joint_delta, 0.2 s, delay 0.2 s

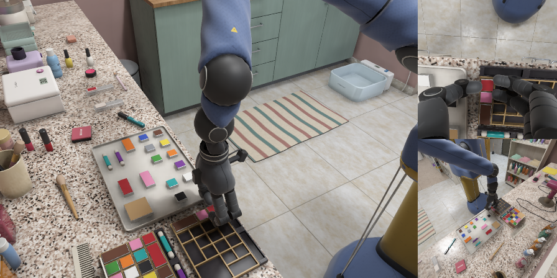R joints -41 128 27 123 -60 13 72, 603 -427 20, -2 -1 -100, 25 97 -2, 18, tips 0 -21 159, 15 20 160, -15 20 160. Torso joints 537. Base. Camera 967 -56 667, -53 -56 -64, -73 68 0

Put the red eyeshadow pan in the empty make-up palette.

R503492499503505493498485t500507497i500495498m500495498 B500500500
